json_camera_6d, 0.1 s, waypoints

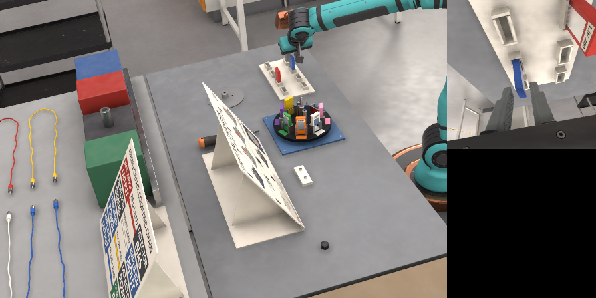R 250 -341 2164, -4 33 94, -96 25 -12, 25. Camera 2041, -12 -78 -62
{"arm": {"position": [0.250, -0.341, 2.164], "rotation": [0.275, 0.911, -0.307, -0.961, 0.249, -0.123], "gripper": 0.025}}

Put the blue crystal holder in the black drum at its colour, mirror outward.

{"arm": {"position": [0.250, -0.341, 2.164], "rotation": [0.276, 0.911, -0.307, -0.961, 0.249, -0.123], "gripper": 0.000}}
